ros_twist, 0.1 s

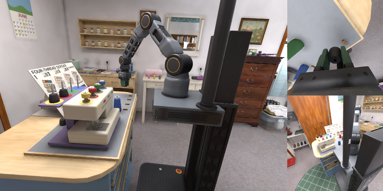R 419 -315 116, 0 0 -100, -52 -86 0, 33. Base. Camera 179 744 406, 8 -94 -33, -99 -10 5

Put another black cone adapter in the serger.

twist: {linear: {x: 0.053, y: 0.189, z: 0.126}, angular: {x: -0.02, y: -0.02, z: 0.31}}
gripper: {position: 0.021}
cmd_vel: {linear: {x: 0.000, y: 0.000}, angular: {z: 0.00}}
